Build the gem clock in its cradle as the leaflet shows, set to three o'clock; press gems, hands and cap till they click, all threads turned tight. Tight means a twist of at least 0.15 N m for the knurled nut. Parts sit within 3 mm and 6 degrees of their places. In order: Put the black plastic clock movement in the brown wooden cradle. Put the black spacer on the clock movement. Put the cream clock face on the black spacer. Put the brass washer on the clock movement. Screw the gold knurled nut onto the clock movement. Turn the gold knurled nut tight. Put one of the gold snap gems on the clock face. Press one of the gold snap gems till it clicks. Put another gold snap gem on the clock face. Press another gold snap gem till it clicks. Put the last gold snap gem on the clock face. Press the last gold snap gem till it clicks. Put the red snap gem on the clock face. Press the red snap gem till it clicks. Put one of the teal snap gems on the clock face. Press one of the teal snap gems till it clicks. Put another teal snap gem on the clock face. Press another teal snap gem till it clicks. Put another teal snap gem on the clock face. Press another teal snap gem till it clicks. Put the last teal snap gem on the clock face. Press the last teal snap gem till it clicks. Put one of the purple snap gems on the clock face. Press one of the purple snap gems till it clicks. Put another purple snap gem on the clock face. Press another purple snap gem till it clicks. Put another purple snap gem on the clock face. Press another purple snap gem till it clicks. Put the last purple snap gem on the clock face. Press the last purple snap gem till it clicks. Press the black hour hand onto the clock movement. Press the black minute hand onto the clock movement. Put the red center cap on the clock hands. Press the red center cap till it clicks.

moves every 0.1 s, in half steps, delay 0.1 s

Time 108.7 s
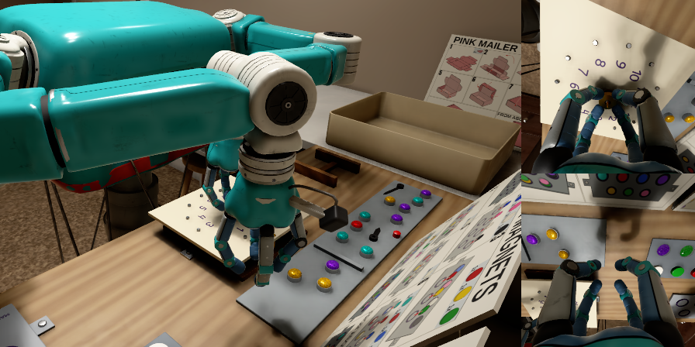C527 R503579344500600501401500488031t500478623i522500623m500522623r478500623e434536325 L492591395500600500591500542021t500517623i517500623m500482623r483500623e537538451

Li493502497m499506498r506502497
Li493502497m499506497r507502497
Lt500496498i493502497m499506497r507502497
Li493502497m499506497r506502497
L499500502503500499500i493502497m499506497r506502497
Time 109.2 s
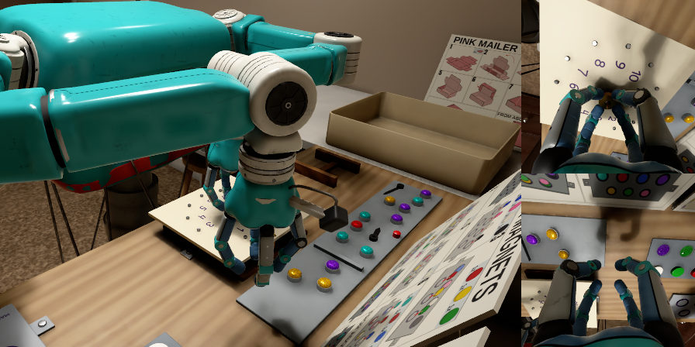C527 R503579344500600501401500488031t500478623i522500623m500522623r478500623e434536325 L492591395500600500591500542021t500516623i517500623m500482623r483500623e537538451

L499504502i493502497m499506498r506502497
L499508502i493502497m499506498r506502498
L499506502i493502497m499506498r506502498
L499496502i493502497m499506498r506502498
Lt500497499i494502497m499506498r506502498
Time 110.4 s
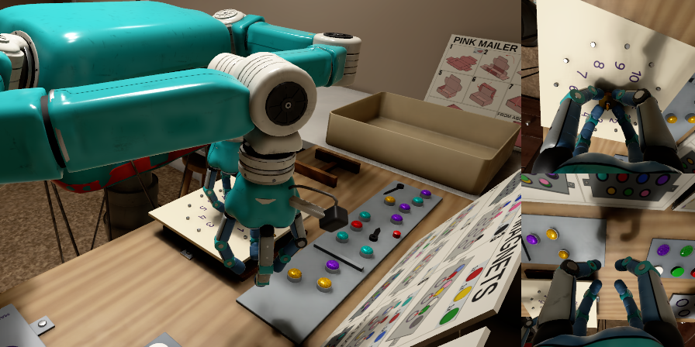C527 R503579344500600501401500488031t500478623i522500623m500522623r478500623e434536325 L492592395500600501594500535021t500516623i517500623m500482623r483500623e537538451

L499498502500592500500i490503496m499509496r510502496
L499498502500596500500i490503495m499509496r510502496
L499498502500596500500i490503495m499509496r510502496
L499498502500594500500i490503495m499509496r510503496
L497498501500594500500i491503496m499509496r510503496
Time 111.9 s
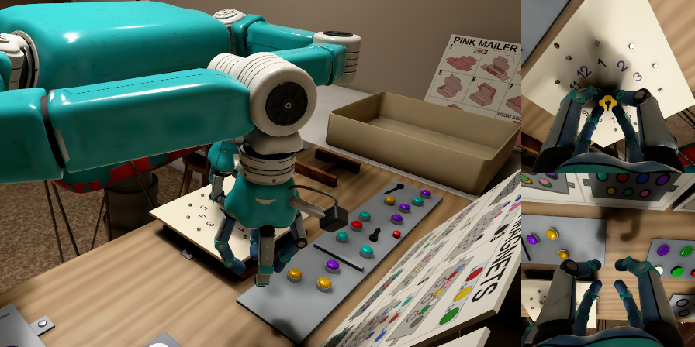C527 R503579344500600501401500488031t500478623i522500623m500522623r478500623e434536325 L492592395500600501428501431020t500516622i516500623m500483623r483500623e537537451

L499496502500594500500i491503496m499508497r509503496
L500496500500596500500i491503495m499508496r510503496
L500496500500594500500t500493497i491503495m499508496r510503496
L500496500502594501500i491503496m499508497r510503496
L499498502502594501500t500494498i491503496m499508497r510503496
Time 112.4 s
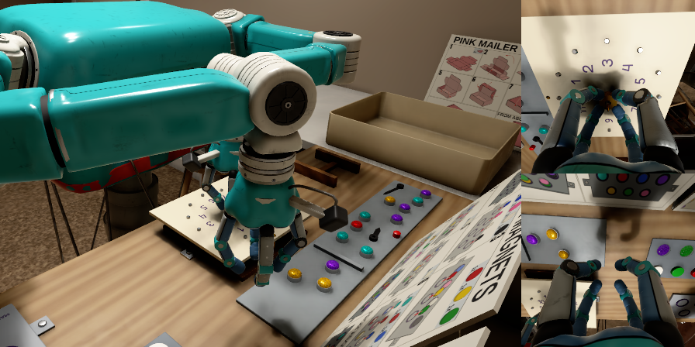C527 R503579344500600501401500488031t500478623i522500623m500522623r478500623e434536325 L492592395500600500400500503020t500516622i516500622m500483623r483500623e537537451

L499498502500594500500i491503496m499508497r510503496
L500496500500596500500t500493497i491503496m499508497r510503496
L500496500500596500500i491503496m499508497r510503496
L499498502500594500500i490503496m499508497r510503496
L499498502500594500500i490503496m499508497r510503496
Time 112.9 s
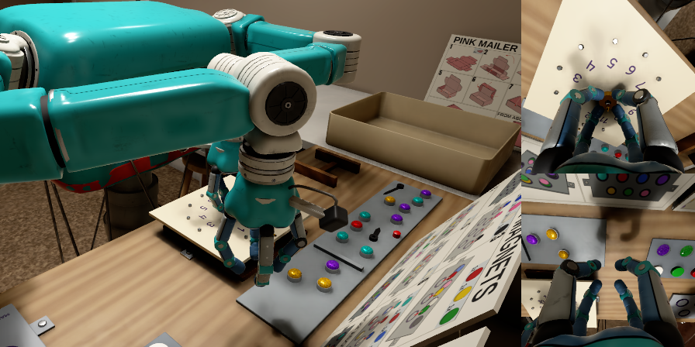C527 R503579344500600501401500488031t500478623i522500623m500522623r478500623e434536325 L492592395500600500440500580020t500516623i517500623m500483623r483500623e537537451

L499498502502596501500i490503496m499508497r509503496
L497498501502596501500i490503496m499508497r509503496
L497498501500596500500i490503495m499508496r509503495
L497496501500594500500i490503495m499508496r509503495
L499496502500590500500i490503496m499508497r510503496
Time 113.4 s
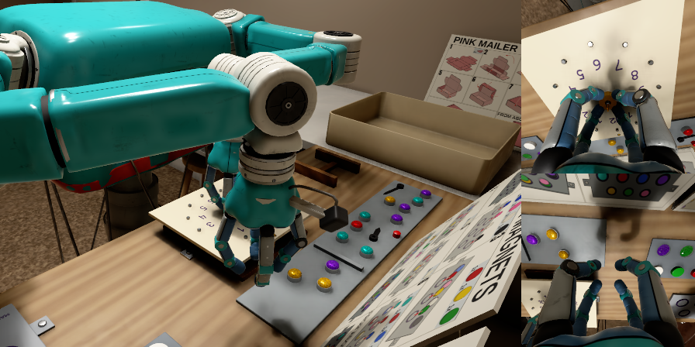C527 R503579344500600501401500488031t500478623i522500623m500522623r478500623e434536325 L492592395500600500525500597020t500516623i516500623m500483623r483500623e537537451

L499496502500558500500i491503496m499508497r510503496
L499496502500522500500i491503496m499508497r510503496
Li490503495m499508496r510503495
Li490503495m499508496r510503495
Lt500494497i492503496m499507497r508503496
L497498501500496500500t500498499i497501499m500503499r503501499
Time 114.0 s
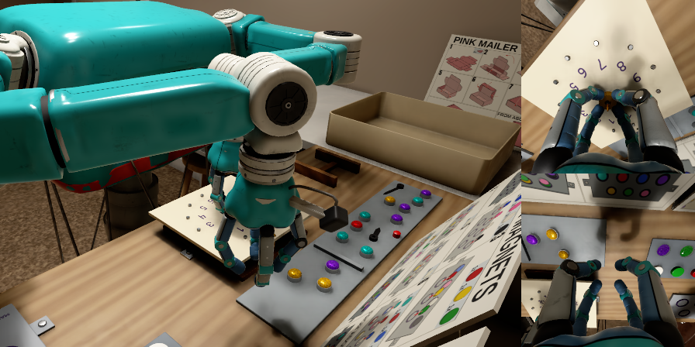C527 R503579344500600501401500488031t500478623i522500623m500522623r478500623e434536325 L492592395500600500556500583020t500516623i516500623m500482623r483500623e537537451

L497498501500488500500t500501500i501500500m500499500r499500500
L499496502500478500500t500502500i502500500m500498500r498500500
L499496502500464500500t500503500i503500500m500496500r497500500
L498496499500434500500t500503500i503500500r497500500
L498496499499402497500
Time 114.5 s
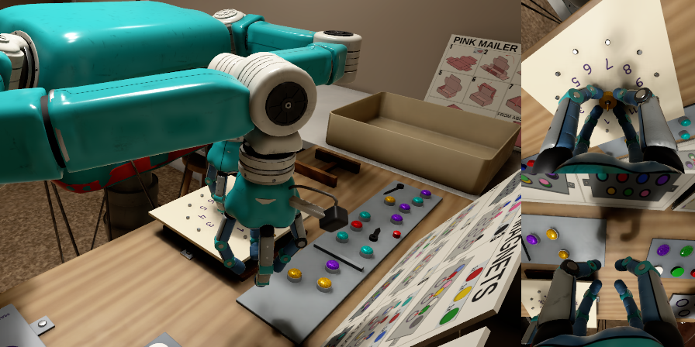C527 R503579344500600501401500488031t500478623i522500623m500522623r478500623e434536325 L492592395499600500536500593026t500519623i519500623m500480623r480500623e537537451

L499496502499386497500t500502500i502500500
L499496502498382499500i502500500
L499496502499384502500t500501500
L499498502500384500500t500501500
L500498500498382499500
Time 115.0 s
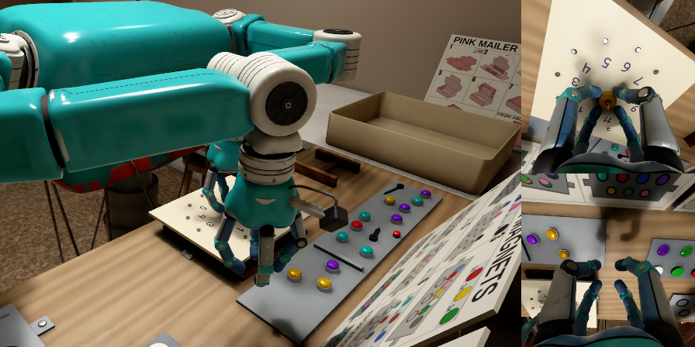C527 R503579344500600501401500488031t500478623i522500623m500522623r478500623e434536325 L492591395500600501436499577030t500521623i522500623m500478623r478500623e537536451

L497498501498382499500
L499496502500382500500
L499496502500384500500
L499498502498384499500
L499498502498384499500
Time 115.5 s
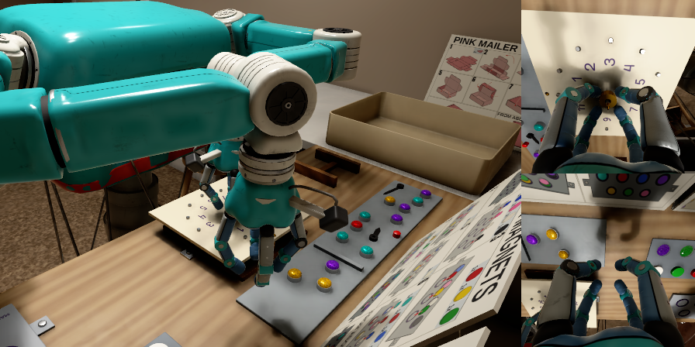C527 R503579344500600501401500488031t500478623i522500623m500522623r478500623e434536325 L492591395500600501403500477031t500522623i522500623m500478623r478500623e537536451

L499498502500382500500e500506500
L499498502500382500500
L497498501498382499500
L498496499498382499500
L500496500500384500500
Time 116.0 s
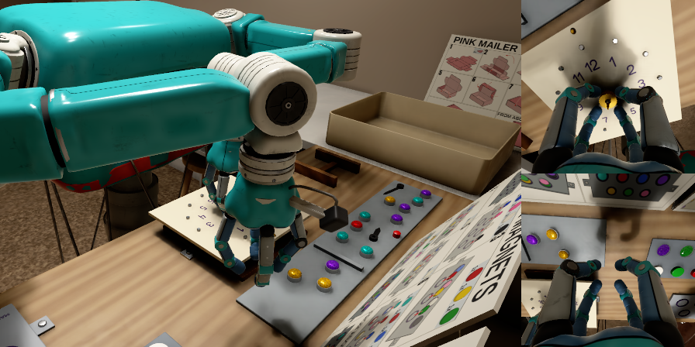C527 R503579344500600501401500488031t500478623i522500623m500522623r478500623e434536325 L492591395500600500476500403031t500522623i522500623m500478623r478500623e537536451

L499498502500382500500
L499498502501382498500
L499498502499382497500
L499498502498382499500
L499496502498384499500
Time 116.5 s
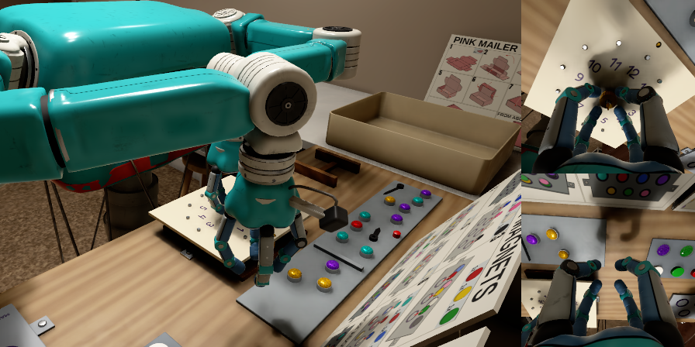C527 R503580344500600501401500488031t500478623i522500623m500522623r478500623e434536325 L492591395500600500576500435031t500522623i522500623m500478623r478500623e537535451

L497496501500384500500
L497498501500382500500
L499500502500382500500
L499502502498388499500
L500500500498426499500
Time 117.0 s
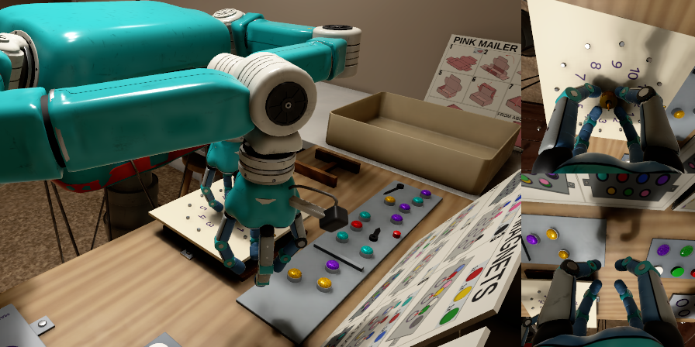C527 R503579344500600501401500488031t500478623i522500623m500522623r478500623e434536325 L492592395500600501592500538031t500522623i522500623m500478623r478500623e537534451

L500498500500472500500
hold
hold
L497498501500504500500t500497500i497500500m500503500r503500500
L497498501500508500500t500496500i495500500m500505500r505500500
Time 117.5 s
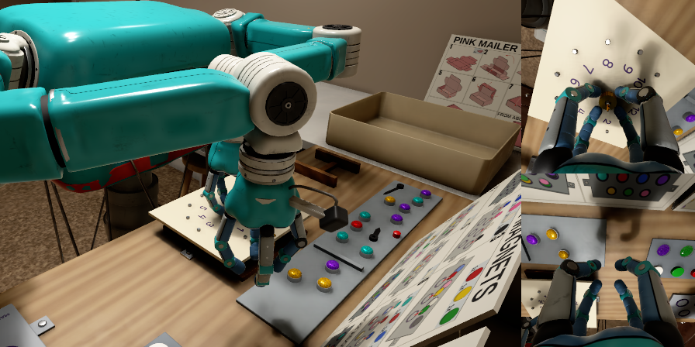C527 R503579344500600501401500488031t500478623i522500623m500522623r478500623e434536325 L492592395500600501582500558031t500522623i522500623m500478623r478500623e537534451

L499498502500516500500t500496500
L499496502500528500500m500503500r502500500
L499496502500562500500t500496498i494500497m500506497r507500497
L499498502500598500500t500492496i488500494m500512494r512500494
L499498502500616500500t500494497i490500495m500510495r511500495
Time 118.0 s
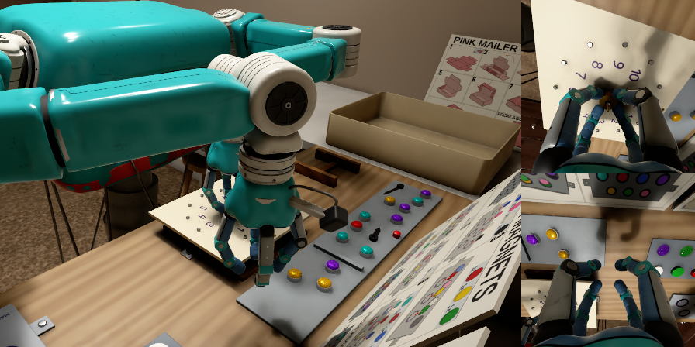C527 R503579344500600501401500488031t500478623i522500623m500522623r478500623e434536325 L492592395500600501597500524021t500518623i517500623m500483623r483500623e537534451

L499496502500618500500t500493497i489500495m500511495r512500495
L499496502500618500500t500491496i486500493m500514493r514500493
L499496502500620500500t500490495i485500492m500515492r515500492
L497496501502620501500t500490495i484500492m500516492r517500491
L497496501502618501500t500489495i483500491m500517491
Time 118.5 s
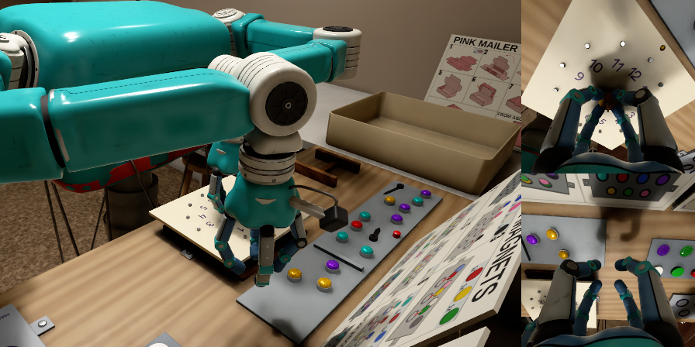C527 R503579344500600501401500488031t500478623i522500623m500522623r478500623e434536325 L492592395500600500564500423019t500516622i516500622m500484622r484500622e537535451

L498496499500618500500r518500491
L500496500500618500500t500488493i481500489m500519489r519500489
L499496502500620500500
L499498502500620500500t500488494i482500490m500518490
L499496502500618500500t500489494
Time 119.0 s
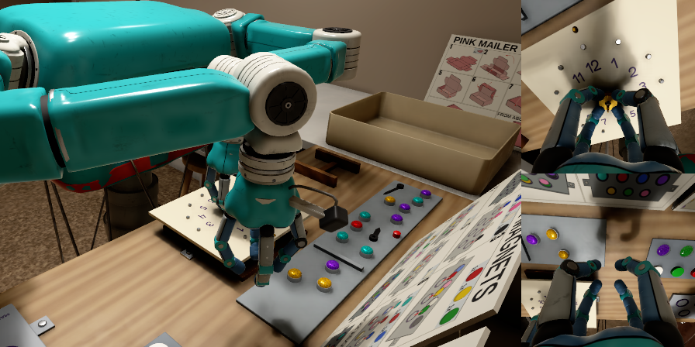C527 R503579344500600501401500488031t500478623i522500623m500522623r478500623e434536325 L492592395500600501459501409019t500516622i516500622m500484622r484500622e537536451

L500496500502620501500t500488494i481500490m500519490r520500489
L500496500502618501500
L497496501500620500500
L499496502500620500500
L499496502502618501500
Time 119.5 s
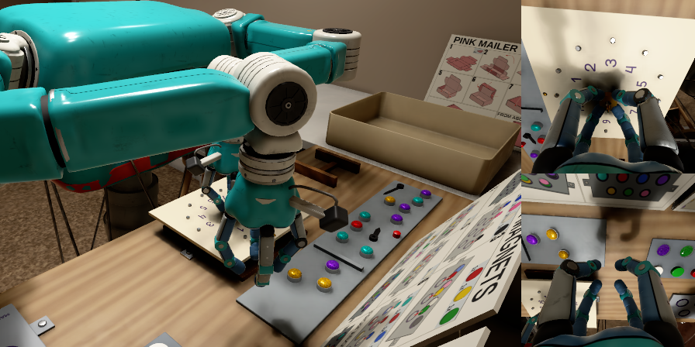C527 R503579344500600501401500488031t500478623i522500623m500522623r478500623e434536325 L492592395500600500400500496019t500516622i516500622m500484622r484500622e537536451

L499496502502618501500
L498496499500620500500
L498496499500618500500t500488494i482500490m500518490r519500489
L497496501500620500500
L499496502502620501500
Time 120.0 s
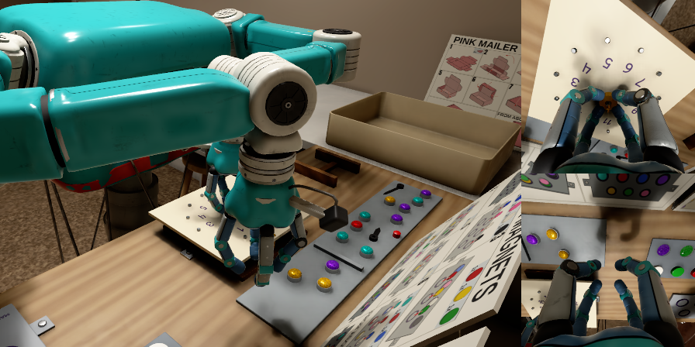C527 R503579344500600501401500488031t500478623i522500623m500522623r478500623e434536325 L492592395500600500453500588019t500516622i516500622m500484622r484500622e537536451

L499496502502620501500
L499496502500618500500
L499496502500610500500
L500496500500570500500
L498496499500526500500i483500491m500517491r518500490
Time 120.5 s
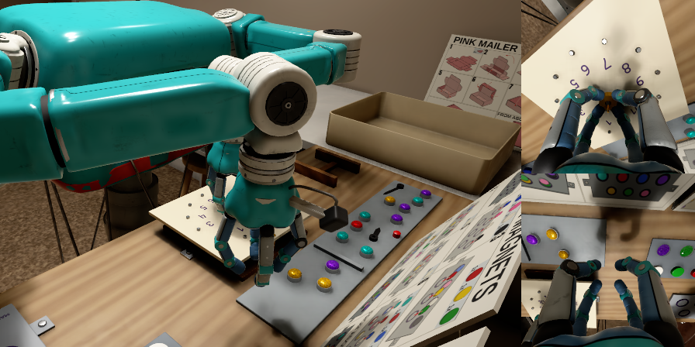C527 R503579344500600501401500488031t500478623i522500623m500522623r478500623e434536325 L492592395500600500553500585019t500516622i516500622m500484622r484500622e537537451

hold
L499496502
L499496502500498500500t500491496i487500494m500513494r514500493
L499496502500494500500t500497499i495500498m500505498r505500498
L499496502500488500500t500501500i501500500m500499500r499500500
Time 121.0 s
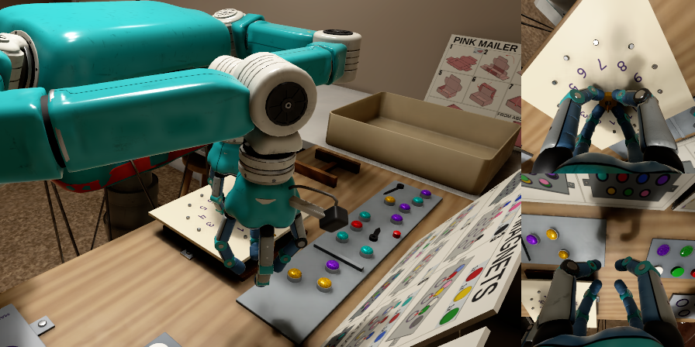C527 R503579344500600501401500488031t500478623i522500623m500522623r478500623e434536325 L492592395500600500556500583019t500516622i516500622m500484622r484500622e537537451

L499496502500476500500t500502500i502500500m500498500r498500500
L499498502500462500500t500503500i503500500m500498500r497500500
L499496502500430500500
L499496502499400497500
L499496502499386497500
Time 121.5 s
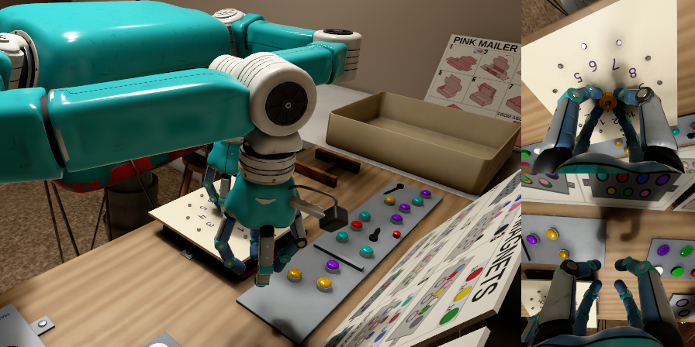C527 R503580344500600501401500488031t500478623i522500623m500522623r478500623e434536325 L492592395500600501505499600026t500520623i520500623m500481623r480500623e537536451

L497496501500382500500i501500500m500498500r499500500e500506500
L499496502499382502500t500501500r499500500
L499498502498384499500i501500500m500498500r498500500
L500498500498382499500t500501500i501500500m500498500
L497498501500382500500t500501500i501500500
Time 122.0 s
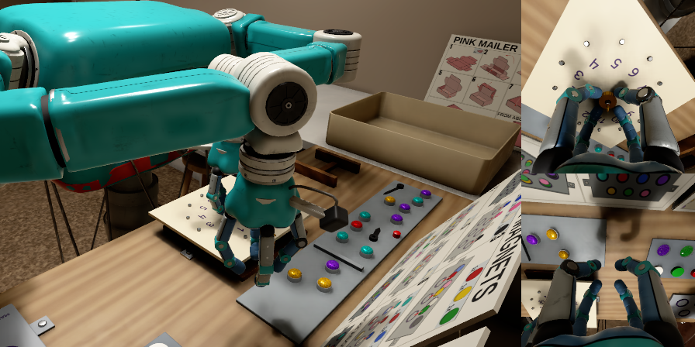C527 R503579344500600501401500488031t500478623i522500623m500522623r478500623e434536325 L492592395500600500419500559028t500521623i521500623m500479623r479500623e537537451

L499498502500382500500
L499496502498382499500
L499496502498382499500
L499498502500384500500
L500498500500382500500
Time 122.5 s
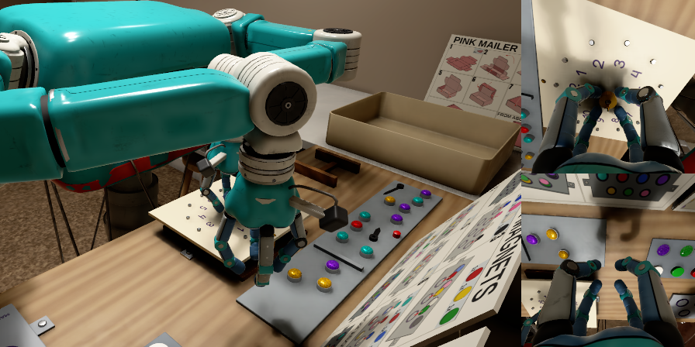C527 R503579344500600501401500488031t500478623i522500623m500522623r478500623e434536325 L492592395500600500411500454030t500522623i521500623m500478623r478500623e537536451

L498498499498382499500
L497496501498384499500i501500500
L498496503500384500500
L499498502500382500500
L499498502500382500500
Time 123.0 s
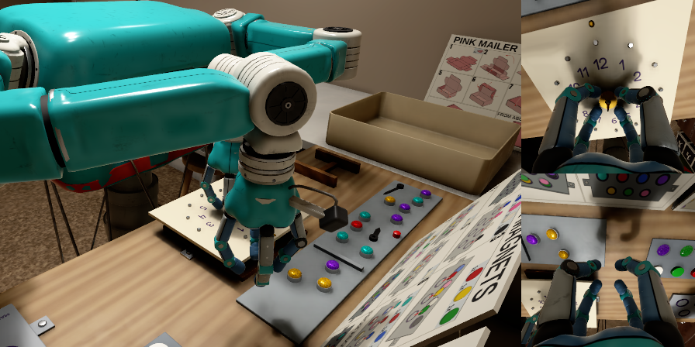C527 R503579344500600501401500488031t500478623i522500623m500522623r478500623e434536325 L492592395500600500501500400030t500522623i522500623m500478623r478500623e537535451

L499498502500382500500
L499496502501382498500
L499496502501382498500e500502500
L497498501498384499500
L497498501498384499500
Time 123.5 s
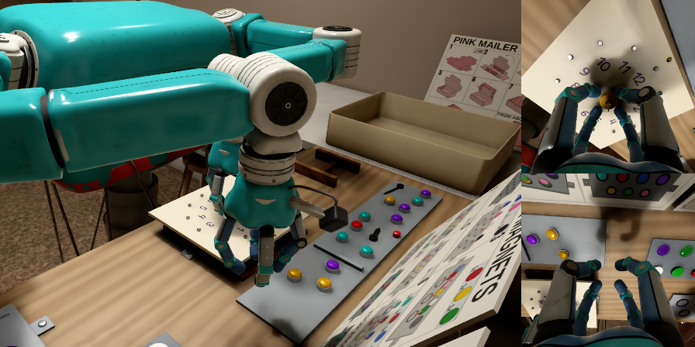C527 R503580344500600501401500488031t500478623i522500623m500522623r478500623e434536325 L492592395500600501590501456030t500522623i522500623m500478623r478500623e537535451

L500496500500382500500
L500498500500382500500
L499500502498390499500
L499500502498430499500
hold
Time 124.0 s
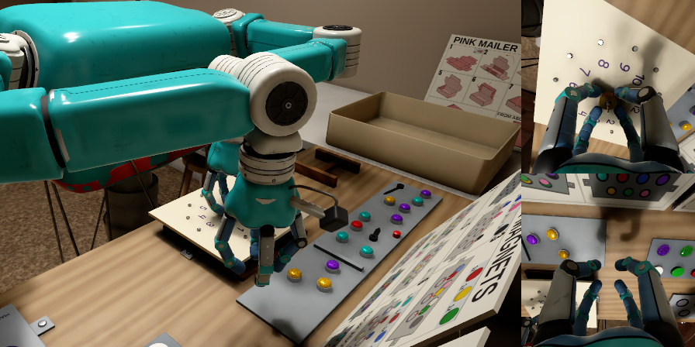C527 R503579344500600501401500488031t500478623i522500623m500522623r478500623e434536325 L492592395500600500584500555030t500522623i522500623m500478623r478500623e537535451

hold
hold
L497496501500504500500t500496500i496500500m500504500r504500500
L497496501500508500500
L499498502500516500500m500504500r504500500
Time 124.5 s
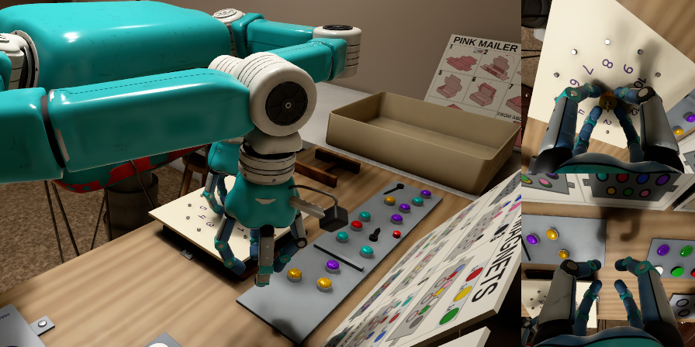C527 R503579344500600501401500488031t500478623i522500623m500522623r478500623e434536325 L492592395500600500582500557027t500520623i521500623m500479623r479500623e537535451

L499498502500528500500t500497500i496500500m500504500r504500500
L499498502500562500500i497500499m500503499r504500499
L497498501502598501500t500493497i489500495m500511495r511500495
L497498501502614501500t500490495i486500493m500515492r515500492
L499498502500620500500t500491495i487500494m500513493r513500493
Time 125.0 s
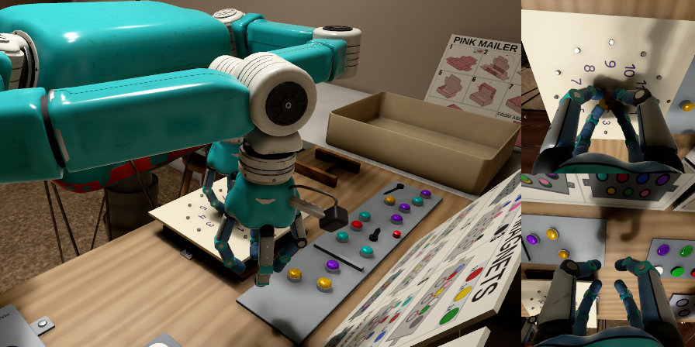C527 R503579344500600501401500488031t500478623i522500623m500522623r478500623e434536325 L492592395499600501600501503020t500517623i517500622m500483622r483500623e537535451

L499496502500620500500m500513493r513500493
L499496502500618500500t500490495i485500492m500515492r515500492
L499496502500620500500t500489494i483500491m500517491r517500491
L499496502500620500500t500488494
L499496502500620500500t500488493i482500490m500519490r519500490
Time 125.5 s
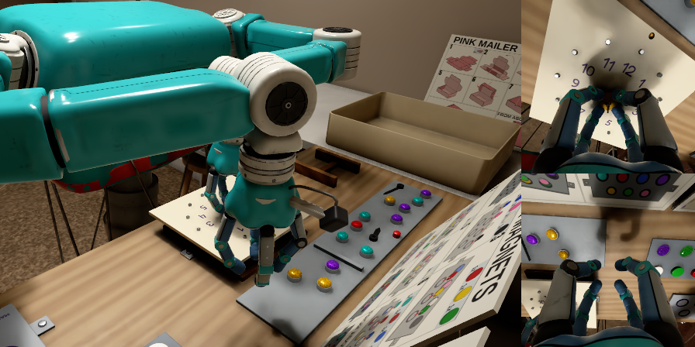C527 R503579344500600501401500488031t500478623i522500623m500522623r478500623e434536325 L492593395500600501536501407019t500516622i516500622m500484622r484500622e537536451

L499496502500620500500
L500496500500620500500
L500496500500620500500
L499496502500618500500
L499496502502618501500
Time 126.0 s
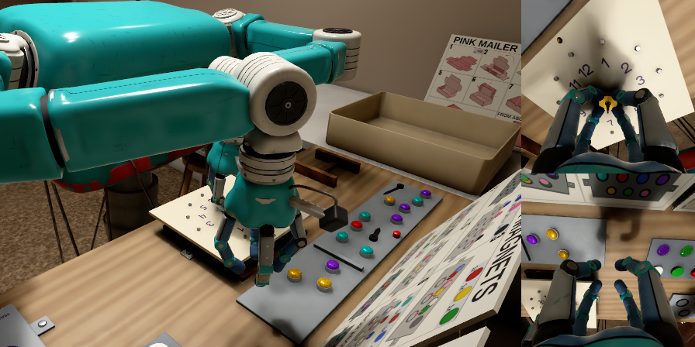C527 R503579344500600501401500488031t500478623i522500623m500522623r478500623e434536325 L492593395500600500440500420019t500516622i516500622m500484622r484500622e537536451

L500496500502620501500
L498496499500618500500
L499496502500618500500
L499496502500620500500t500487493i481500490m500519489r519500489
L499496502502620501500
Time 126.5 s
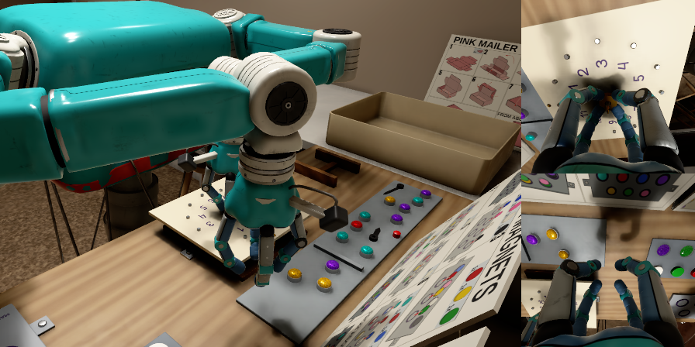C527 R503579344500600501401500488031t500478623i522500623m500522623r478500623e434536325 L492593395500600501405500530019t500516622i516500622m500484622r484500622e537536451

L500496500502618501500
L498496499500620500500
L497496501500620500500
L499496502502618501500
L499496502502618501500
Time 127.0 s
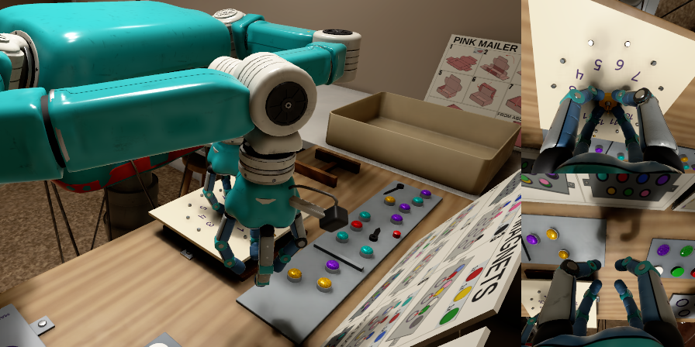C527 R503579344500600501401500488031t500478623i522500623m500522623r478500623e434536325 L492593395500600501474499597019t500516622i516500622m500484622r484500622e537537451

L499496502500618500500
L499496502500612500500
L499496502500572500500
hold
L498496499500504500500
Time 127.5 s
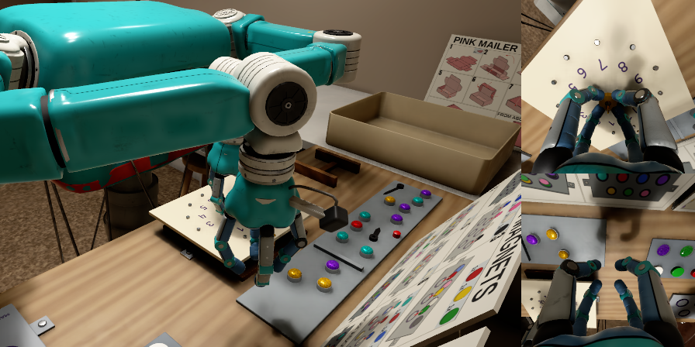C527 R503579344500600501401500488031t500478623i522500623m500522623r478500623e434536325 L492593395500600500557500582019t500516622i516500622m500484622r484500622e537537451

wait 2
L499496502
hold
L499496502500496500500t500493497i490500495m500510495r510500495
L499496502500490500500t500501500i499500500m500501500r501500500
L499496502500482500500t500502500i501500500m500499500r499500500
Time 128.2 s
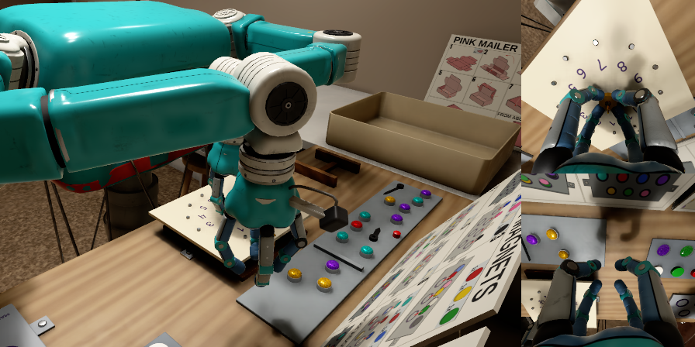C527 R503579344500600501401500488031t500478623i522500623m500522623r478500623e434536325 L492593395500600500556500583019t500516622i516500622m500484622r484500622e537537451

L499496502500472500500t500503500i503500500m500498500r498500500
L499496502500448500500
L499496502498414499500
L497496501499392497500t500499500m500499500
L497496501500384500500t500499500
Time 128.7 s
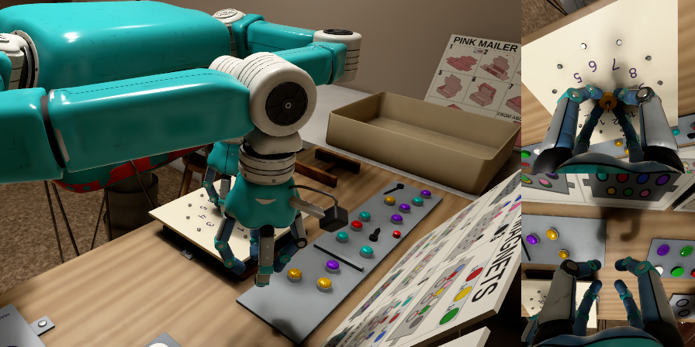C527 R503580344500600501401500488031t500478623i522500623m500522623r478500623e434536325 L492592395500600500516500599025t500520622i519500622m500481622r481500622e537536451

L499496502500382500500t500501500m500499500r498500500
L499498502500382500500t500501500
L499498502498382499500i501500500m500499500e500506500
L499498502498382499500t500501500m500498500r498500500
L499498502498382499500t500502501i502500501
